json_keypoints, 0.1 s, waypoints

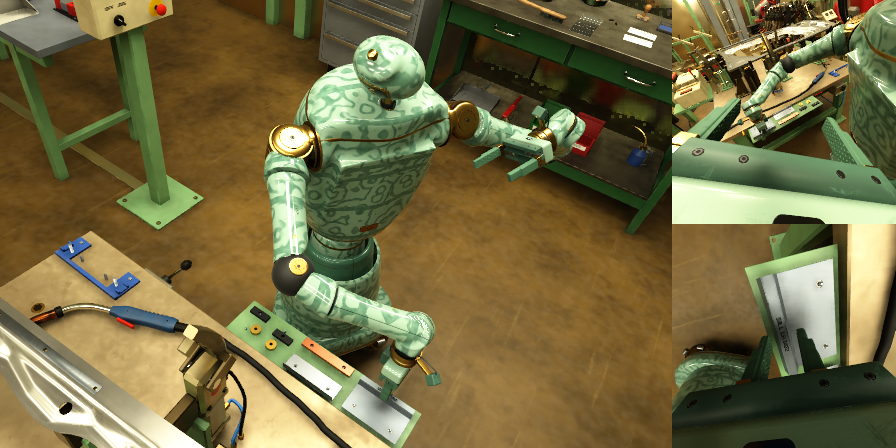R 589 -150 704, 10 -16 -98, 49 -85 19, 34. L 363 166 1129, 10 -95 -29, -91 3 -41, 110. Base. Camera 1016 -620 1824, -61 36 -70, 41 90 11
{"right": {"points": [576.7, -130.2, 822.0, 575.5, -126.5, 699.1, 602.3, -172.5, 709.4]}, "left": {"points": [350.9, 280.6, 1164.3, 303.3, 168.4, 1102.9, 421.9, 164.4, 1155.9]}, "base": [0.0, 0.0, 0.000]}

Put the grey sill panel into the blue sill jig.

{"right": {"points": [574.4, -132.2, 801.1, 573.8, -127.8, 678.2, 600.6, -173.7, 688.4]}, "left": {"points": [350.4, 280.4, 1164.4, 303.6, 168.1, 1102.7, 422.2, 164.6, 1155.9]}, "base": [-0.5, 0.2, 0.000]}
